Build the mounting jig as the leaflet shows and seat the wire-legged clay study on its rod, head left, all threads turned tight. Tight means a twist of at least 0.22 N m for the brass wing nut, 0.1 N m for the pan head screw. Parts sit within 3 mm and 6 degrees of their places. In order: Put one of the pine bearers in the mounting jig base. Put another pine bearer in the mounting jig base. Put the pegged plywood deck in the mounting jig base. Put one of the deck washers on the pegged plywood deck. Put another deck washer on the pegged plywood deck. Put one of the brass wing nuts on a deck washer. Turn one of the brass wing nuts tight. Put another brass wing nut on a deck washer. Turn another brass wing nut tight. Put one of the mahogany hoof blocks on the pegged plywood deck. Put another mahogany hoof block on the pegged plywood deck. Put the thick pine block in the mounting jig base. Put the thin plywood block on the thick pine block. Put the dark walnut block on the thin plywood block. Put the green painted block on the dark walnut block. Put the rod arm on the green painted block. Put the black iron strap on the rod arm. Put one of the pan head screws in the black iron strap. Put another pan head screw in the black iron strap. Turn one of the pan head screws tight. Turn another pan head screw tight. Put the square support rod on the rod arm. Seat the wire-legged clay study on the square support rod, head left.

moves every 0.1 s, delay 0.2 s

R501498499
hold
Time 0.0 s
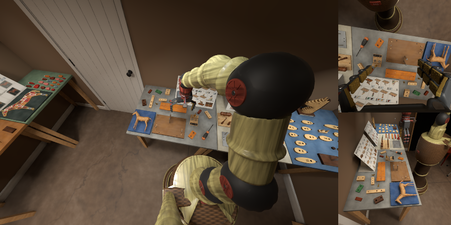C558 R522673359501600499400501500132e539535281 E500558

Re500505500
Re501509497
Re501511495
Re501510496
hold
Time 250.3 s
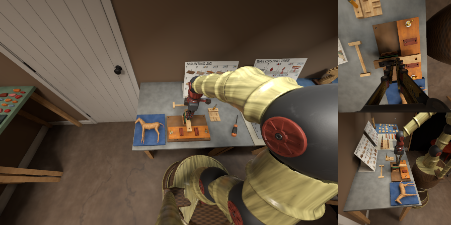C558 R532664343500600499491499400007e544531261 E500558

R501503499
R501503499
R501503499
R501504499
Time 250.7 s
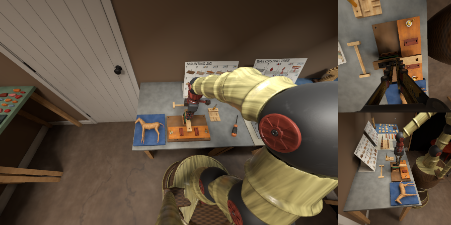C558 R532666343500600498491499400007e544532262 E500558

R501503499
hold
hold
R502499499500521500500
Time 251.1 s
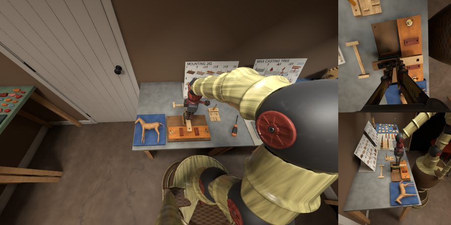C558 R532668343500600499491499400007e544532263 E500558

R502499499500542500500
R502499499500553500500
R502499498500554499500
R502499498500554499500
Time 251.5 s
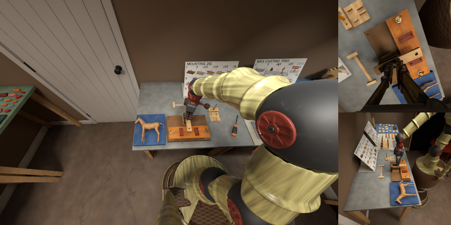C558 R532668343500600498447499415007e544532263 E500558

R502499498500554499500
R502499498500554500500
R502499498500553500500
R502499498500553500500
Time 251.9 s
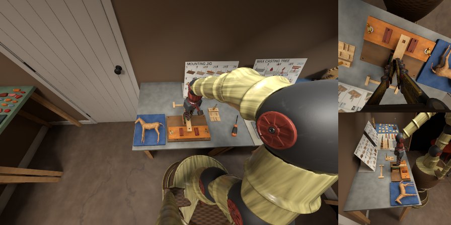C558 R532668343500600498403500476007e544532263 E500558

R502499498500554499500
R502499498500554499500
R501499498500553499500
R501499498500553500500
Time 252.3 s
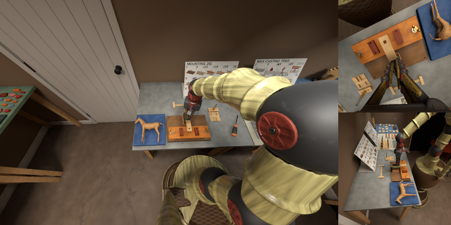C558 R532668342500600499413501550007e544532263 E500558

R501499498500554500500
R501499498500554500500
R501499498500553499500
R501499498500553499500
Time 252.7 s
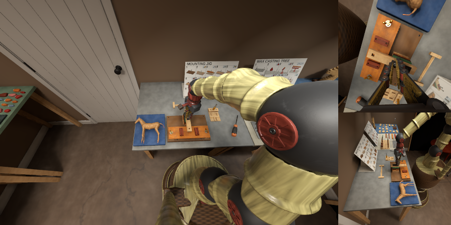C558 R532668342500600499472501596007e544532263 E500558

R501499498500553499500
R501499498500553500500
R501499499500553500500
R501499499500553500500
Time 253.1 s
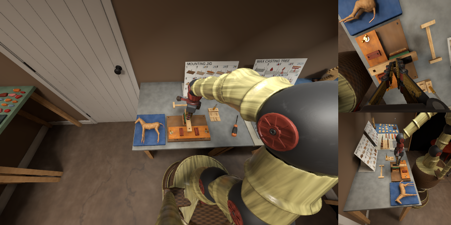C558 R532668342500600499546501589007e544532262 E500558

R501499499500549500500
R501499499500532500500
hold
hold
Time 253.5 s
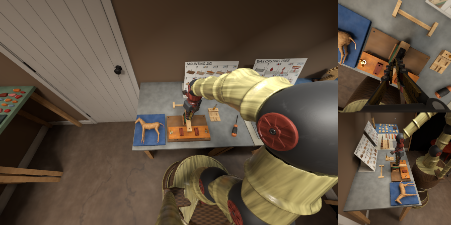C558 R532668342500600499590500543007e544532263 E500558

R501499498500500500500
hold
hold
R502499498500500500510
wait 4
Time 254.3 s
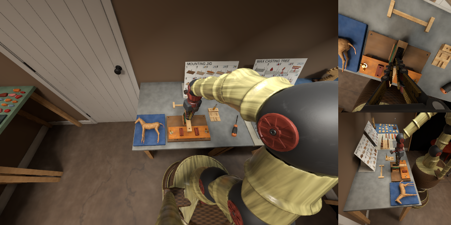C558 R532668342500600499591500541007e544532262 E500558

hold
R500497500500499500500
R501491500500497500500
R504485501500493500500
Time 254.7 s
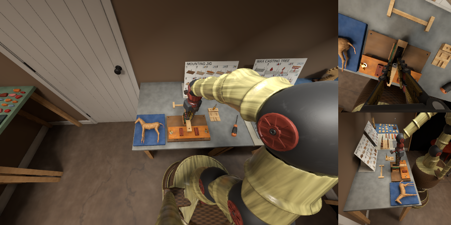C558 R532668342500600499591500541017e544532263 E500558

R510483504500481500500
R516485507500469500500
R520489509500461500500
R522490510500458500500
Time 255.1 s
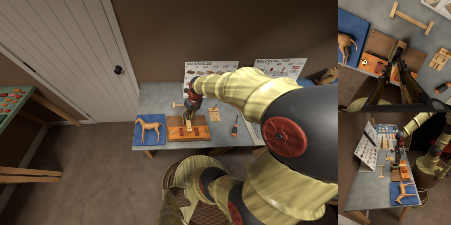C558 R534663344501600499582500557017e545531261 E500558

R522491510500456499500
R522491510501456499500
R521492509501456499500
R522492509501456499500
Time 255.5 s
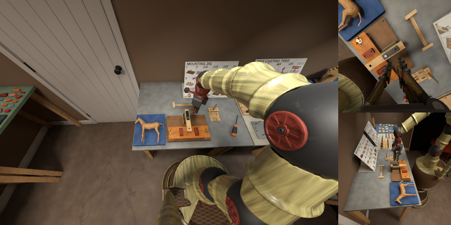C558 R542659348501600499535501594017e546531262 E500558

R522492509500456499500
R522492510500457500500
R521492510500457500500
R522491510501456499500
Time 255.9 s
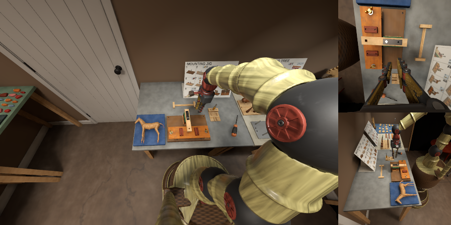C558 R551656352501600500473500596017e547531264 E500558

R522491510501456499500
R521492509501456499500
R521492510500456499500
R521491510500456499500
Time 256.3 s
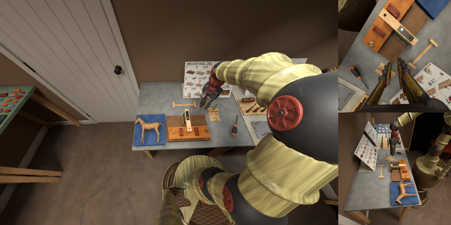C558 R560653357500600501422499562017e549531266 E500558

R522492509500456499500
R521493509501456499500
R521493510501457499500
R521494510500457499500
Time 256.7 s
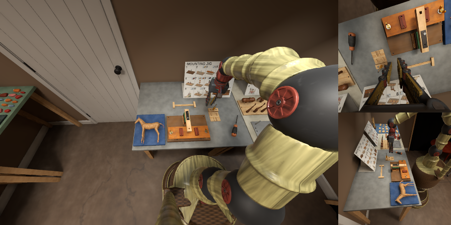C558 R568651361499600501400499504017e551531270 E500558

R521496510500456499500
R521499509500456499500
R521501509500456499500
R521503509500456499500
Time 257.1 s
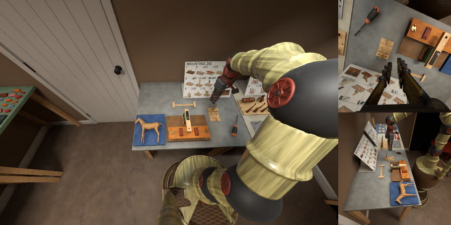C558 R577649366499600500417499444017e554533275 E500558

R521507510500456499500
R521512510500457499500
R521519510501457499500
R520527509501457500500
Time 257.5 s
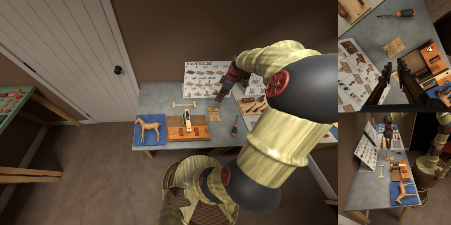C558 R587653370499600499473499404017e558535282 E500558

R518538507500461500500
R515546507501468499500
R510549505501478499500
R506545502501487499500
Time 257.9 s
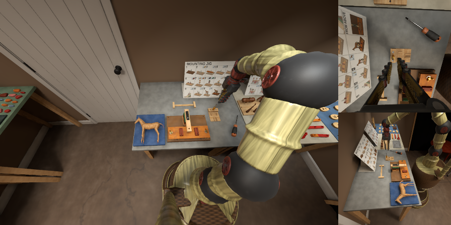C559 R593665374499600498523499403017e564542292 E500558

R502535500501493499500
R500524499
R499512498
R499504498
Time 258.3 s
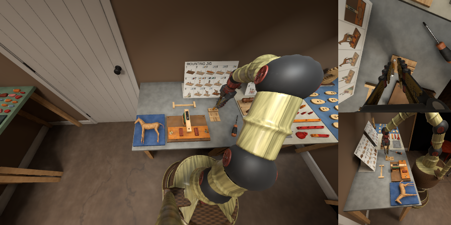C559 R596683375499600498540499409017e567548299 E500558

hold
hold
R499499499
hold
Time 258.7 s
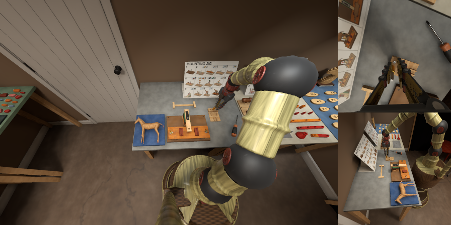C559 R596685375500600499540499408017e567548300 E500558

R498499499
R498499499
hold
hold
hold
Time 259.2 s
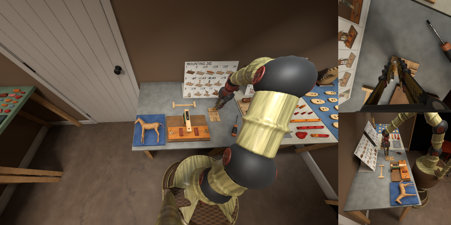C559 R595685375500600499540499408017e567548300 E500558

R499505499
R499512500
R499516500
R500513500
R500507498
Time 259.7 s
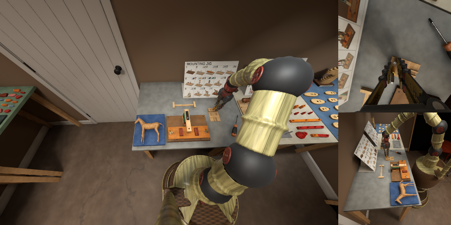C559 R595690375500600499540499408017e568550302 E500558

hold
hold
R499500499500500500490
hold
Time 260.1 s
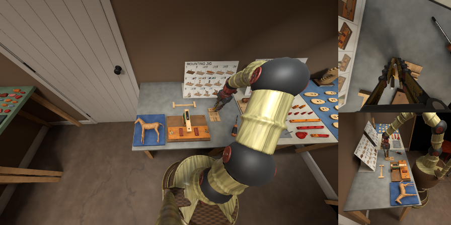C559 R595692375500600499540499408017e568551303 E500558

hold
hold
hold
hold
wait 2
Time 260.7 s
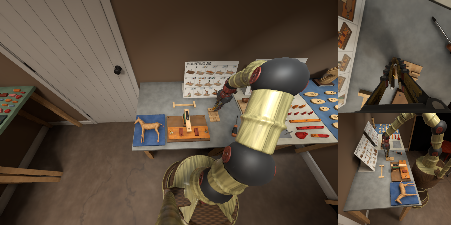C559 R595692375500600499540499408008e568551303 E500558

hold
hold
R500491499
R499481499
R499467499
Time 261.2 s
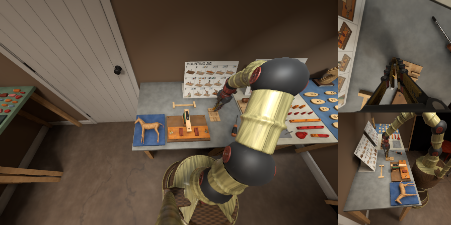C559 R595692375500600499540499408007e568551303 E500558

R497457497
R495449497
R491447496
R485447495
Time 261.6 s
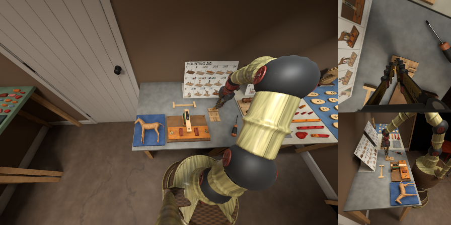C559 R595678374500600499540500408007e564544295 E500558

R479450493
R470456490
R463464487
R455475484
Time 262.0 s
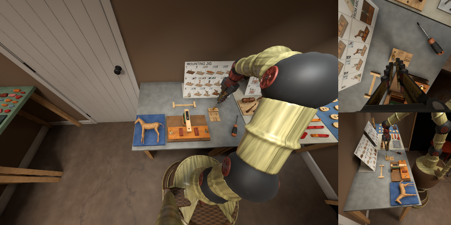C559 R588658373500600500540500408007e558536283 E500558

R451486483
R449497482
R449503482
R449507482
